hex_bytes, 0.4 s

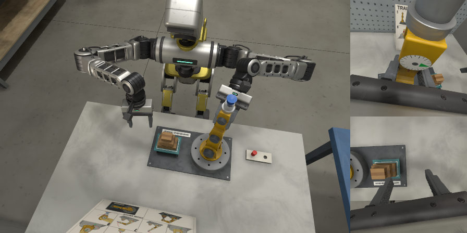R -150 732 376, -2 97 -23, -100 -2 -1, 70. L 153 622 321, -41 52 -74, -87 0 49, 36. Base. Camera 973, -1 87 49, 100 1 0

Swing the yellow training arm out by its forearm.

8008008008008008005C88077F27FCAC880165BC38800800800
